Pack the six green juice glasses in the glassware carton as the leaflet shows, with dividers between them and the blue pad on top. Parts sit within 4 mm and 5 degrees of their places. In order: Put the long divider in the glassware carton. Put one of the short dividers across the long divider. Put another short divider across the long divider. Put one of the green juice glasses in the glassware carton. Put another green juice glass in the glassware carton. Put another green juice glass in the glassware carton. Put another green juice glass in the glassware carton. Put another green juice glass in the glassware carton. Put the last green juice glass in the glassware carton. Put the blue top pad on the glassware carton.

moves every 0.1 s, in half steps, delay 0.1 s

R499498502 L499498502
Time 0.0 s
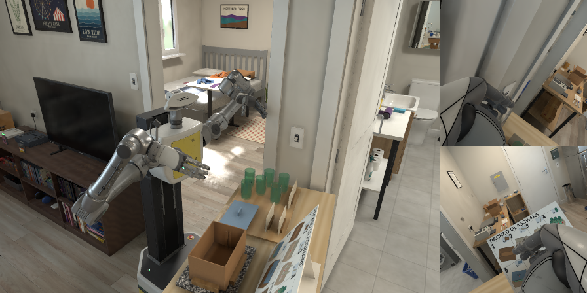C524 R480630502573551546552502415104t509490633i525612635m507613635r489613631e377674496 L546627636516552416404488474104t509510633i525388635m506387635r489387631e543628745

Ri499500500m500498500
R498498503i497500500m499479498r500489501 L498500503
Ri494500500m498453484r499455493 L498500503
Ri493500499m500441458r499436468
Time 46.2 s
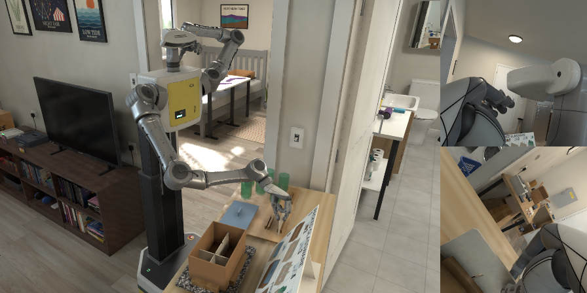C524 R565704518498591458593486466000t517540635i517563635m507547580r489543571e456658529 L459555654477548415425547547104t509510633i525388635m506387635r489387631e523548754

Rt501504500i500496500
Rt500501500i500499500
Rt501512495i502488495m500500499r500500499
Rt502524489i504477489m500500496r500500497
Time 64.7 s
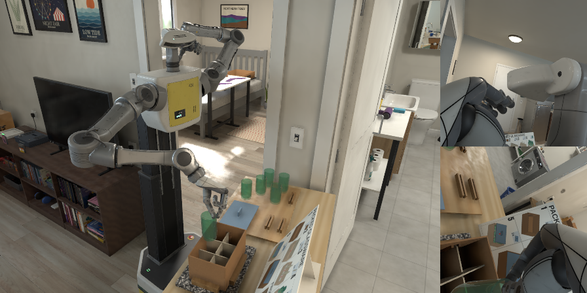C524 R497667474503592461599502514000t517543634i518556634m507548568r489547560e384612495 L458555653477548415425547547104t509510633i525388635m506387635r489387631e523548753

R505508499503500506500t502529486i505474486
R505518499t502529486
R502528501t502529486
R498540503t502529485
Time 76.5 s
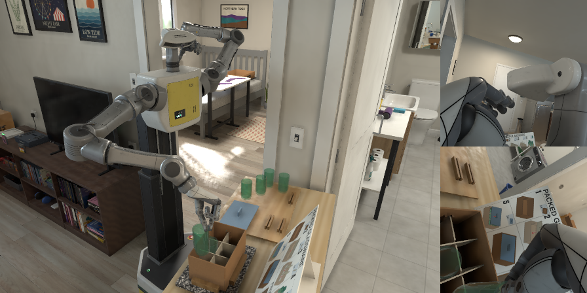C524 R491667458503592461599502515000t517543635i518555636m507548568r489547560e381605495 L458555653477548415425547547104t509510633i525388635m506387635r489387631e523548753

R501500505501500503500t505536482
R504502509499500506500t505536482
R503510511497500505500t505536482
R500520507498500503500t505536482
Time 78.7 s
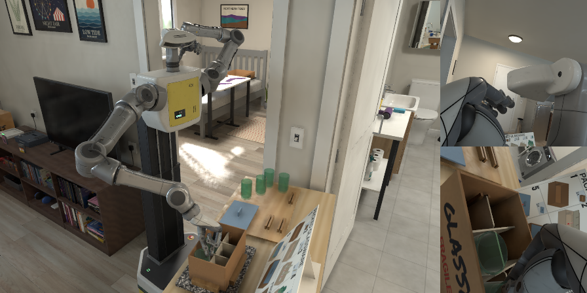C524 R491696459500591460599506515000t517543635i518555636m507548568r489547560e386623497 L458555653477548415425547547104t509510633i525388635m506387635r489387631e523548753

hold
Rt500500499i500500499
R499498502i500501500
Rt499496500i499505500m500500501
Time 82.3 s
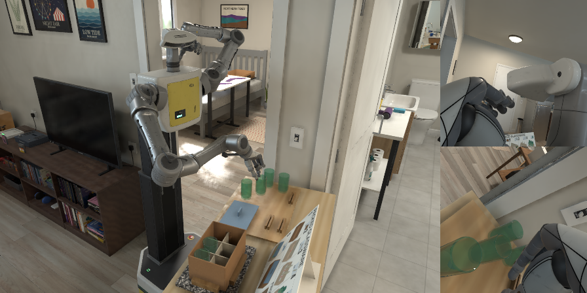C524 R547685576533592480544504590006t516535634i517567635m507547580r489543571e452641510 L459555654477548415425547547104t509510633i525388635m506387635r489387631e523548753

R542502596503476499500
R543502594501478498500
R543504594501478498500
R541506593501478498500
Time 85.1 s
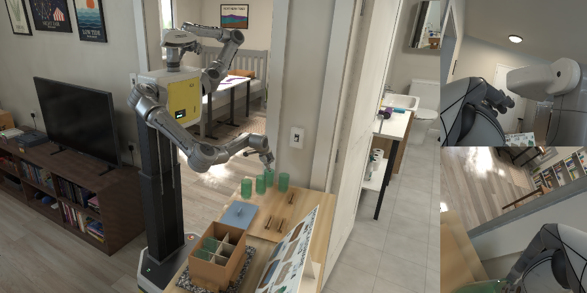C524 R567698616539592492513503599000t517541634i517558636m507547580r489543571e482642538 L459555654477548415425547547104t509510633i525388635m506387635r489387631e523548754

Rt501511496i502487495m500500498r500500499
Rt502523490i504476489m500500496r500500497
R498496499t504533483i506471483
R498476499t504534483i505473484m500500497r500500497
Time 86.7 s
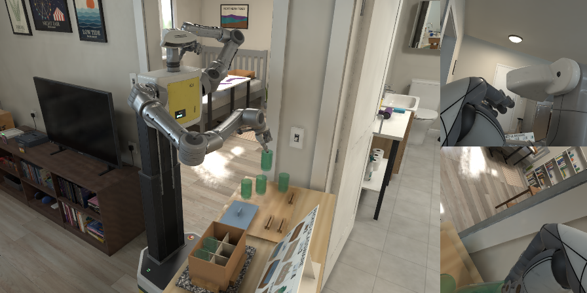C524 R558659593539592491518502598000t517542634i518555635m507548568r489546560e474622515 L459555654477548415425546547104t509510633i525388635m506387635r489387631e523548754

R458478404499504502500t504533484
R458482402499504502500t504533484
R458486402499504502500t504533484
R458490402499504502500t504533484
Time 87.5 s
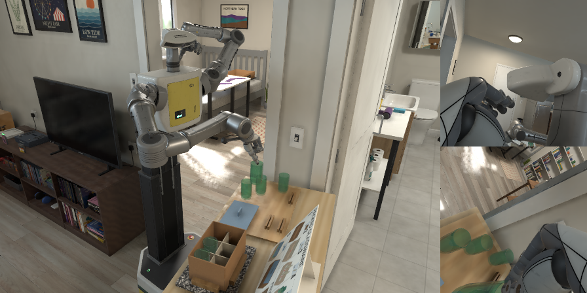C524 R540654550538592489523502597000t517542634i518555635m507548568r489547560e442612494 L459555654477548415425547547104t509510633i525388635m506387635r489387631e523548753

R458500402500506500500t505533483
R458502402t505533483
R458504404499504502500t505533483
R459506403499504502500t505533484e447482492
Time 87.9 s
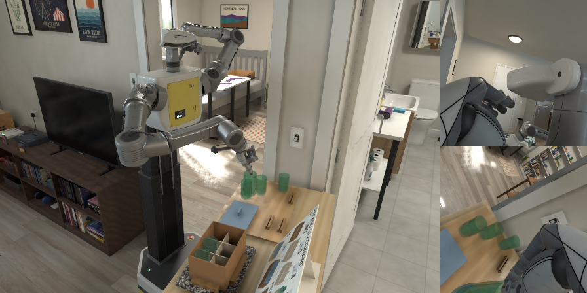C524 R531654528538592488527502596000t517543634i518555635m507548568r489547560e426609490 L458555654477548415425547547104t509510633i525388635m506387635r489387631e523548754

R458506404499504502500t504533484e450482494
R458508404499504502500t505533484e455488497
R460510405499504502500t505533484e459494499
R460510405497504501500t505533484e468496500
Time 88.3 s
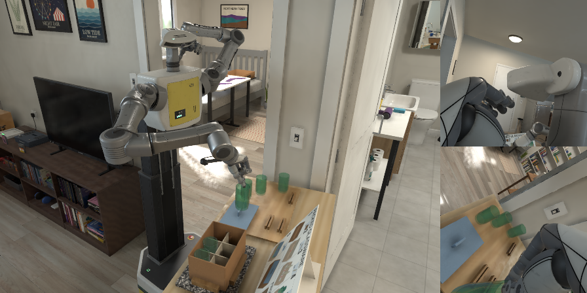C524 R524656510537592487529502596000t517543634i518555635m507548568r489547560e414606489 L458555654477548415425547547104t509510633i525388635m506387635r489387631e523548754

R460512405497504501500t505533483e469496501
R460512405499506502500t505533483e478498501
R459514407t505533483e487504502
R459516407500504500500t505533483e493502500
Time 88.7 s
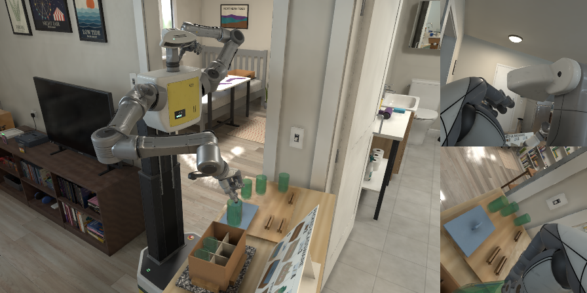C524 R514659486536592486533502595000t517543634i518555635m507548568r489547560e408605489 L458555653477548415425547547104t509510633i525388635m506387635r489387631e523548753

R461518408498504499500t505533484
R463518409497504501500t505533484
R463520416499504502500t505533484
R471522435499504502500t505533484
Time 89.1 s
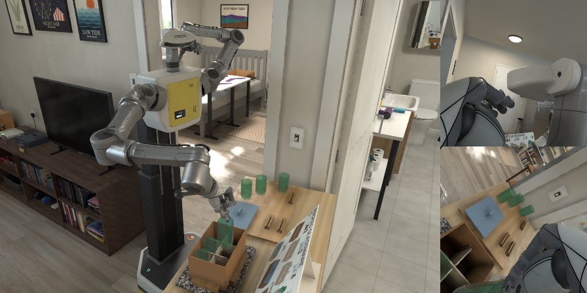C524 R505664465536592485535501594000t517543634i518555636m507548568r489547560e407607490 L458555653477548415425547547104t509510633i525388635m506387635r489387631e523548753

R481520457t505533484
R490510481497502501500t505533483i506469483
Rt505533483
Rt505533483
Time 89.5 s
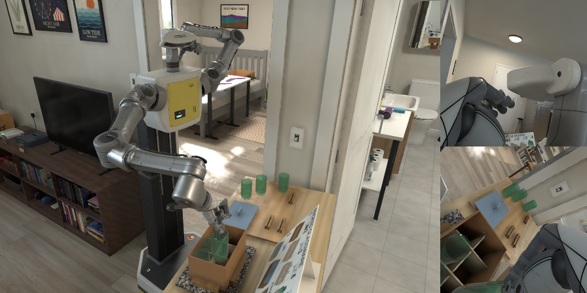C524 R502668456536592485536501593000t517543634i518555635m507548568r489547560e409609490 L458555653477548415425546547104t509510633i525388635m506387635r489387631e523548754

Rt505533484
Rt505533484
Rt505533484
R501496503t505533484
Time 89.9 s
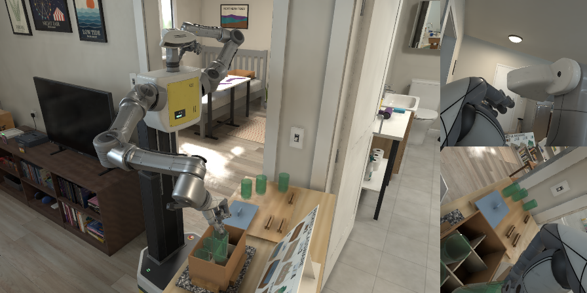C524 R502668456536592484537502593000t517543634i518555635m507548568r489547560e409609490 L458555653477548415425547547104t509510633i525388635m506387635r489387631e523548754

R501496505t505533484i506469484
Rt505533484
Rt505534483
Rt505534483
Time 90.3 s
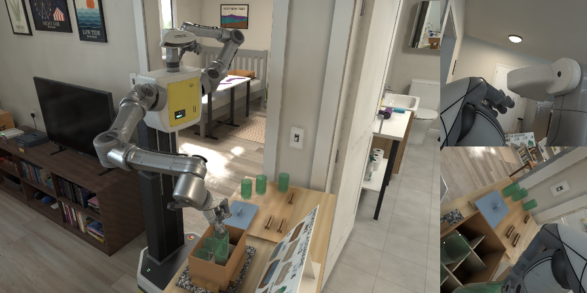C524 R502668457536592484537502593000t517542634i518555635m507548568r489547560e409609490 L458555653477548415425546547104t509510633i525388635m506387635r489387631e523548753

R499496502t505533484
Rt505533484
R495496504t505533484
R494504506t505534483
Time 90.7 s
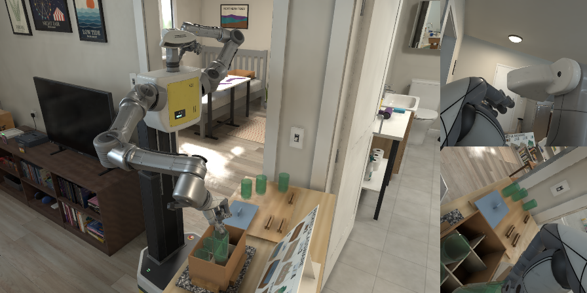C524 R502668456536592484537502593000t517542634i518555635m507548568r489547560e409609490 L458555653477548415425547547104t509510633i525388635m506387635r489387631e523548754

R497518505t505534483
R498534503t505534483e508512502
R499546502t505534484
R499552502t505534484
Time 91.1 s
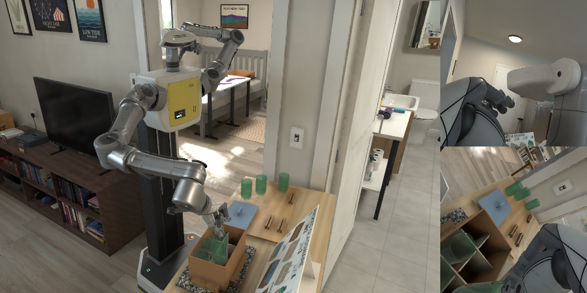C524 R502673457536592484537502593000t517542634i518555635m507548568r489547560e409611490 L458555653477548415425547547104t509510633i525388635m506387635r489387631e523548754

R501556503t505534483
R499556502497502501500t505534483
R498556503t505534483
R498546503t505534483
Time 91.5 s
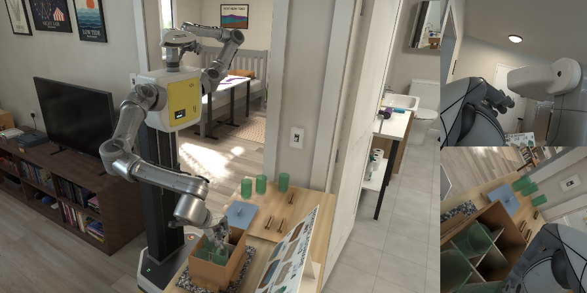C524 R502685457535592484537502593000t517542634i518555635m507548568r489547560e411617492 L458555653477548415425546547104t509510633i525388635m506387635r489387631e523548754

R498534503t505534483
R499522502t505534483
R498518503t505534483
R498512503t505534483e507502500
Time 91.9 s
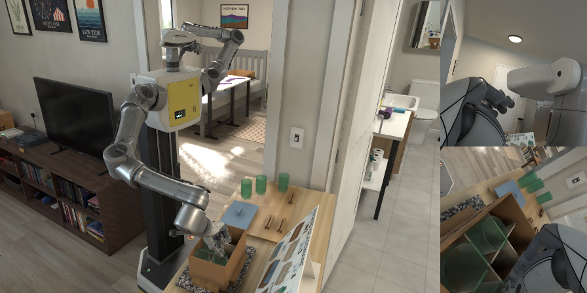C524 R502694457536592483537502593000t517542634i518555635m507548568r489547560e413622493 L458555653477548415425547547104t509510633i525388635m506387635r489387631e523548754

Rt505534483
Rt505534483i506470484
Rt505534483
Rt505534483
Rt503518493i503484493
R499498502t500499500i500499500
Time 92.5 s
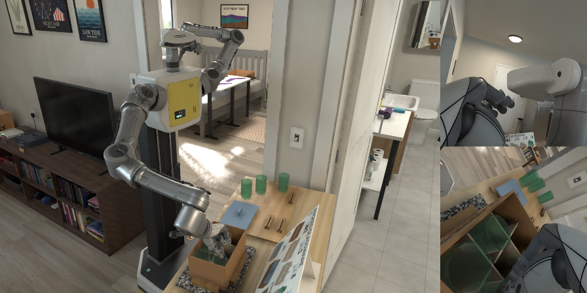C524 R502696457535592483537503593000t517543634i518555636m507548568r489547560e414622493 L458555653477548415425547547104t509510633i525388635m506387635r489387631e523548754

Ri499500500
Rt500499500i499500500
Rt500500499i499500500
Ri500501500
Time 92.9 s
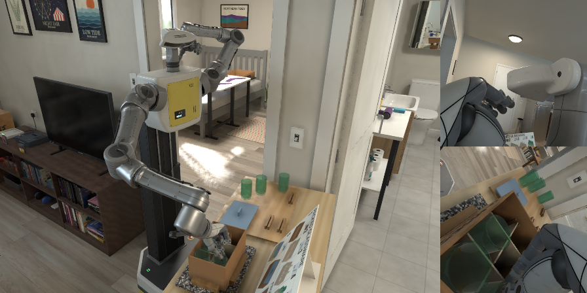C524 R502696457535592483537503593000t517540635i518557636m507548568r489547560e414622493 L458555653477548415425547547104t509510633i525388635m506387635r489387631e523548753

Rt500496499i499507500m500500501
Rt499493500i498514500m500499506r500498505
Rt499493500i498517499m500498508r500497507
Rt500497500i499510499m500498508r500498508
Rt500502500i500499499m500498504r500499506
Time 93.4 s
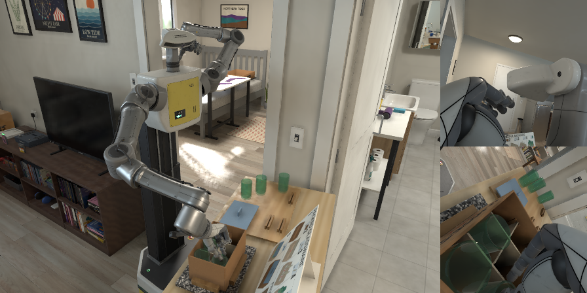C524 R502696457535592483537503593007t516534634i516567636m507547573r489545564e414622493 L458555653477548415425547547104t509510633i525388635m506387635r489387631e523548754

R499484502m500500502r500500504
R499464502m500500502
R501456510
R507462527500498500500i500499500m499500502
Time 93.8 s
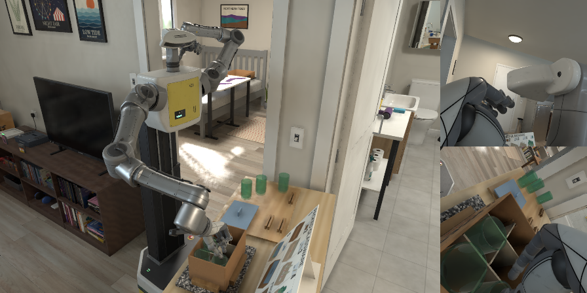C524 R502694457535592483537503593005t516535634i517567636m507546577r489544570e413621492 L458555653477548415425547547104t509510633i525388635m506387635r489387631e523548753

R516472548500496500500t500499500i500501500m499501502
R526480575501496498500e485492498
R533486595503496499500m500501501e487492499
R535488603502494501500
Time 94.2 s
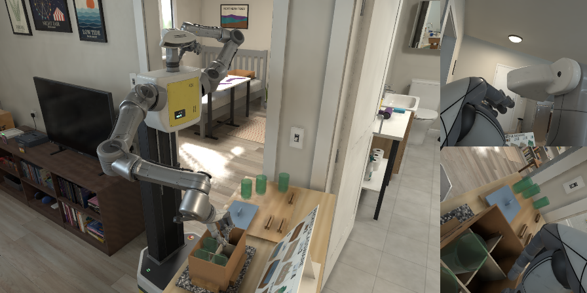C524 R505686467536592483535503593005t516535634i517567635m506547580r489544571e409618492 L458555653477548415425547547104t509510633i525388635m506387635r489387631e523548754

R537492604500494500500
R537492604501494498500
R535494603501494498500
R536494602501494498500e521504500
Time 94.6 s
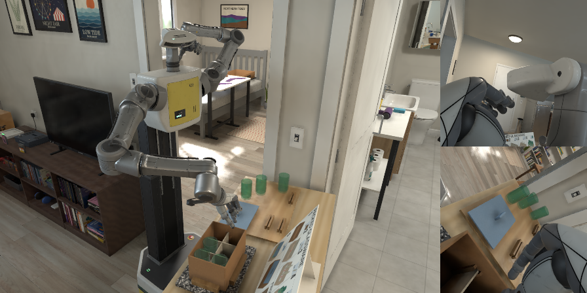C524 R513685486536592484532503595006t516535634i517567636m507547580r489544571e408618492 L458555653477548415425547547104t509510633i525388635m506387635r489387631e523548753

R536496602501494498500
R535496603503494499500
R537496604503494499500
R535496603500494500500
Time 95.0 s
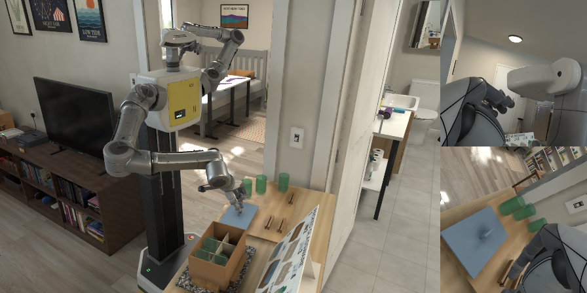C524 R521684509537592486528503596006t516535634i517567636m507547580r489544571e414620492 L458555653477548415425547547104t509510633i525388635m506387635r489387631e523548753

R535498603
R535500603501496498500
R535498603501494498500
R535498603501494498500
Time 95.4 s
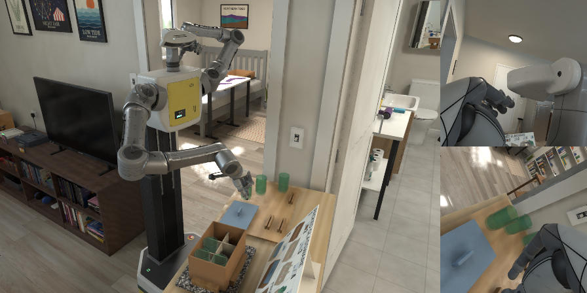C524 R530684534537592488524503597006t516535634i517567636m507547580r489544571e424626495 L458555654477548415425547547104t509510633i525388635m506387635r489387631e523548753

R534500601501494498500
R534502601501494498500
R533502602500494500500
R536500602500494500500
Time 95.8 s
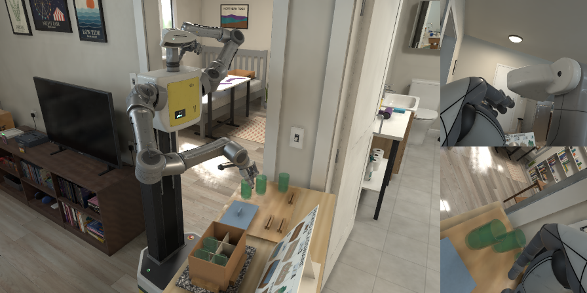C524 R538684557538592490520502598006t516535634i517567636m507547580r489544571e438632501 L458555654477548415425547547104t509510633i525388635m506387635r489387631e523548754

R535502603501494498500
R533504602501496498500
R532506600499496497500
R533508598499494497500
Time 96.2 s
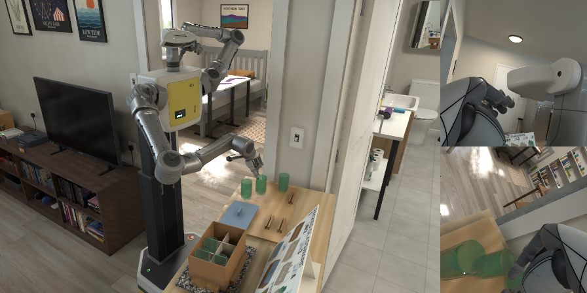C524 R546685577538592492516502599006t516535634i517567636m507547580r489544571e454639511 L459555654477548415425546547104t509510633i525388635m506387635r489387631e523548754

R527510585
R519512562501496498500
R509510536
R501504514
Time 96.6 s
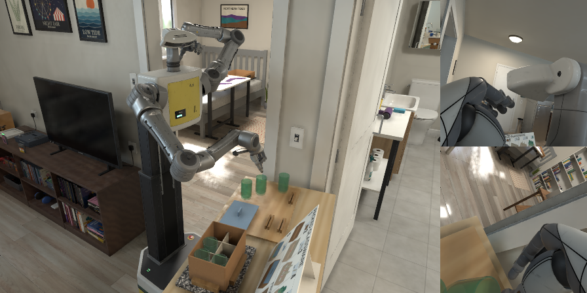C524 R554688598538592493513503599006t516535634i517567636m507547580r489544571e466643522 L459555654477548415425547547104t509510633i525388635m506387635r489387631e523548754

hold
hold
R498498499500500500500
R498506499
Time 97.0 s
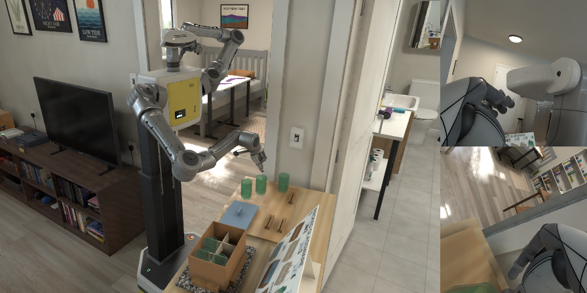C524 R554689600539592493512502599006t516535634i517567636m507547580r489544571e467644523 L458555654477548415425547547104t509510633i525388635m506387635r489387631e523547754

R499518497
R499526497500502500500
R499528497
R497528498t500503500i500496500
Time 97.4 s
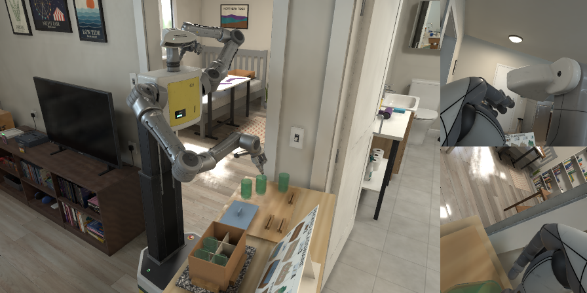C524 R555692600538592493513502599006t516535634i517567636m507547580r489544571e467645524 L459555654477548415425547547104t509510633i525388635m506387635r489387631e523548754

R496524500t500504500i500495500
R497516501t501504500i501495500
Rt501504500i501495500
Rt501503500i501495500
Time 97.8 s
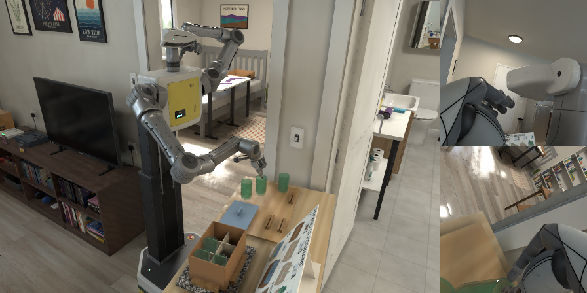C524 R555698599538592493513502599001t516538634i517563636m507547580r489544571e466648525 L459555654477548415425547547104t509510633i525388635m506387635r489387631e523547754

Rt500503500i500495500
Rt500503501i500495500
Rt501504500i500499499
R497500498t500505498i501493497
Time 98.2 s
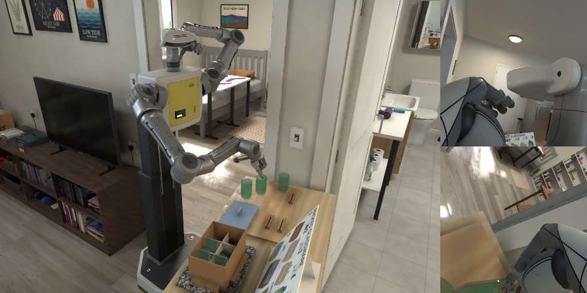C524 R555698599538592493513502599000t517541634i517559636m507547580r489544571e465648525 L459555654477548415425547547104t509510633i525388635m506387635r489387631e523547754

Rt502517493i504481492m500500497r500500498
Rt503527487i506470485r500500497
Rt503529486i504468483m500500496r500500497
Rt504530485m500500497r500500497
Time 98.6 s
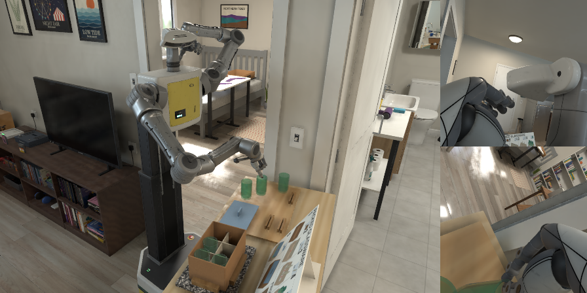C524 R555698599538592493513502599000t517543634i525554635m507547578r489544569e465648525 L459555654477548415425547547104t509510633i525388635m506387635r489387631e523547754

R496498500t504530485i503471484m500500497r500500497
Rt504530485m500500497r500500497
R496498500t504530485m500500497r500500497
Rt504529485m500500497r500501497
